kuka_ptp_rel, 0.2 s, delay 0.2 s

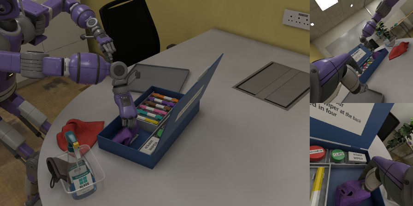R joints 129 9 -117 46 83 -76 88, 700 -140 86, -14 8 -99, 65 -75 -15, 0, tips 4 39 123, 17 53 124, 6 45 63, -10 43 56. L joints 105 103 -90 132 144 -10 -72, 434 255 153, 44 -31 -84, -60 60 -53, 22, tips 15 -21 124, 15 -72 125, 6 -44 75, -10 -40 66. Torso joints 320. Base. Camera 1138 -1020 847, -29 78 -56, 95 32 -4

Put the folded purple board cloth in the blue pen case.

R: PTP_REL {A1 -1.69, A2 -0.56, A3 -0.07, A4 -1.80, A5 -1.16, A6 2.02, A7 0.45}
L: GRIP(21.5)
